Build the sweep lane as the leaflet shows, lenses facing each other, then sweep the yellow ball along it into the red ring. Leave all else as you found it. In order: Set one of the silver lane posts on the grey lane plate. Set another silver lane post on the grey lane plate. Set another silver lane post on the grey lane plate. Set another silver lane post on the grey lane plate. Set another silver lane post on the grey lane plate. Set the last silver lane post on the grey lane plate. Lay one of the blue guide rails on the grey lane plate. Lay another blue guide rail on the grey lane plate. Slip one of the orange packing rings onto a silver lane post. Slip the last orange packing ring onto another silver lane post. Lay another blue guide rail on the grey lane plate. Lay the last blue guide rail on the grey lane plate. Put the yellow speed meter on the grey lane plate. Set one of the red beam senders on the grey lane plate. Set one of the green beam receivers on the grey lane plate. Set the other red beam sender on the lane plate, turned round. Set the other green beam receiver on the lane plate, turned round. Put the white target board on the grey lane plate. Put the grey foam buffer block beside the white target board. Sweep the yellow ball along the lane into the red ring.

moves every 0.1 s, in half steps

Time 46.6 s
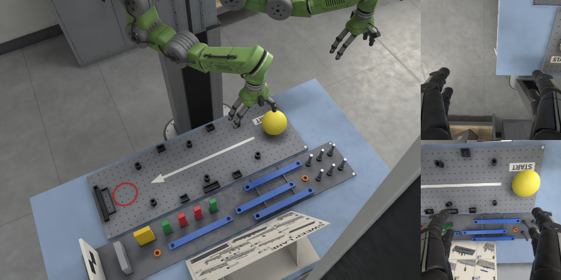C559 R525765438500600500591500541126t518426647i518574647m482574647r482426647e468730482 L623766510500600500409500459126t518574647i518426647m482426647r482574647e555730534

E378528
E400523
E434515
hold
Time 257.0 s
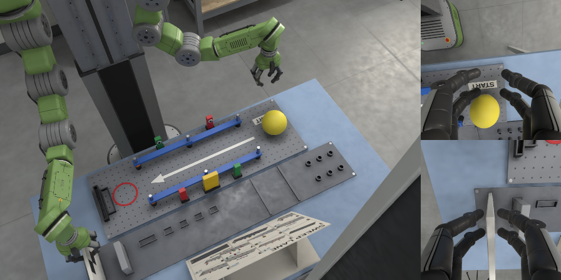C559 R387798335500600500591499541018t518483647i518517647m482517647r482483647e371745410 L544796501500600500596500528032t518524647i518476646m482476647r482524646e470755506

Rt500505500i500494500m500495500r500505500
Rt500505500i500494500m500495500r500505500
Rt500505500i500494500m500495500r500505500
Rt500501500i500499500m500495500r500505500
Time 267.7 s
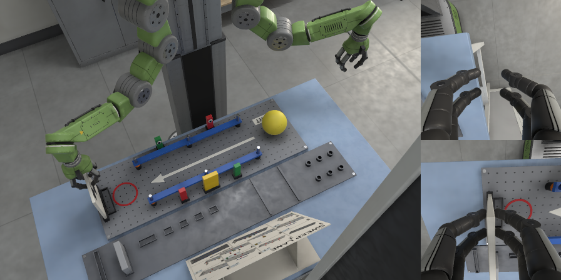C559 R380797396500600500591500541008t518488646i518512647m482512646r482488646e425749456 L629796516500600500596500528032t518524647i518476646m482476647r482524646e556755521

Rt500496500i500504500m500504500r500496500
Rt500494500i500507500m500506500r500494500
Rt500496501i500505500
Rr500497500
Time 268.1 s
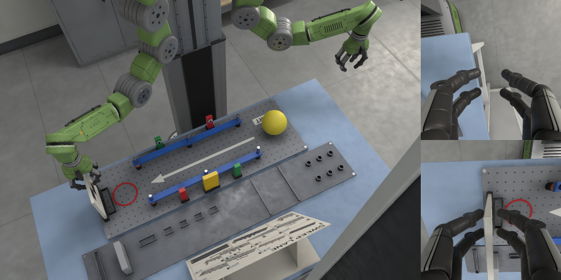C559 R380797396500600500591500541019t518482646i518518647m482517646r482482646e425749456 L629796516500600500596500528032t518524647i518476646m482476647r482524646e556755520

hold
hold
R499484502
R499470502
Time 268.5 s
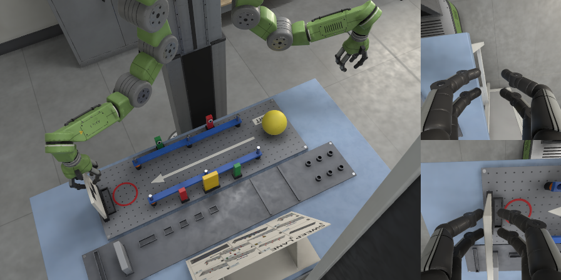C559 R380795396500600500591500541020t518482647i518518647m482518646r482482646e425749456 L629796516500600500596500528032t518524647i518476646m482476647r482524646e556755520

R499462502
R499462502
R499462502
R500462500t500497500i500503500m500503500r500497500
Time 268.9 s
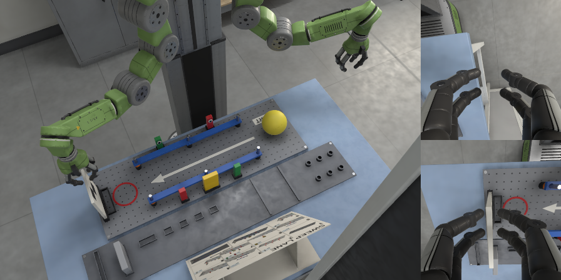C559 R380787396500600500591500541020t518482647i518518647m482518646r482482646e425745455 L629796516500600500596500528032t518524647i518476646m482476647r482524646e556755520

R503462499500498500500t500491500i500508500m500508500r500491500
R505466493502494501500t500486500i500514500m500513500r500486500
R509474484504490502500t500483500i500517500m500517500r500483500
R513480475505488502500t500483500i500518500m500518500r500482500
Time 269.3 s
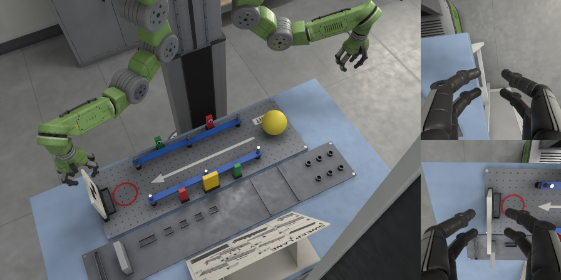C559 R381781393499600502589500546052t518466647i518533647m482533646r482467646e424741453 L629796516500600500596500528032t518524647i518476646m482476647r482524646e556755520

R521488463505484502500t500483500i500518500m500519500r500482500
R527494453507478503500t500483500i500519500m500519500r500482500
R532504446510470507500t500482500i500519500m500519500r500482500
R535508445509466508500t500485500i500517500m500517500r500483500
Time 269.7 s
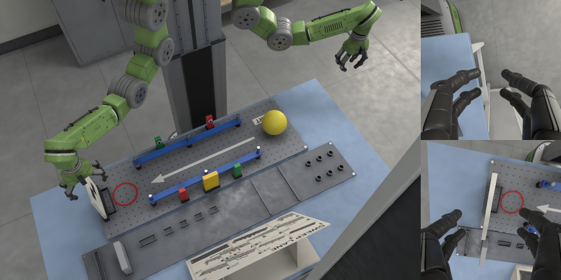C559 R387780383494599508579500562097t518443647i518556647m482556647r482444647e425737445 L629796516500600500596500528032t518524647i518476646m482476647r482524646e556755520

R534510447509464508500t500490500
R531512450509462510500m500505500
R529514454508462512500
R528514456508462512500
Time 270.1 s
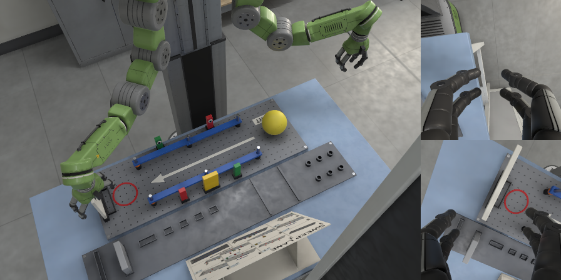C559 R394783372484598512559500581112t518436647i518564647m482564647r482436647e428735437 L629796516500600500596500528032t518524647i518476646m482476647r482524646e556755521

R528514456506462511500
R527514457505462513500
R527514459505462513500
R528516460503462512500
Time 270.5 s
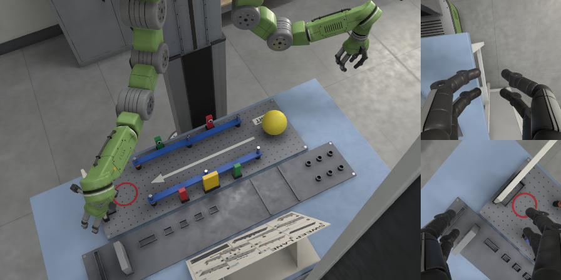C559 R399787362471595511534499594112t518436647i518564647m482564647r482436647e433735431 L629796516500600500596500528032t518524647i518476646m482476647r482524646e555755521

R528516460503462514500
R526518461502462516500
R526520461501462513500
R527520459499462513500
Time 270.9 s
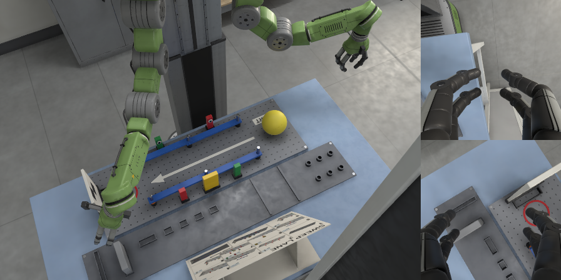C559 R404790354461592505510499600112t518436647i518564647m482564647r482436647e438737428 L629796516500600500596500528032t518524647i518476646m482476647r482524646e555755521

R527524459498462514500
R527528459497462516500
R529536458496462514500
R527542459494464513500
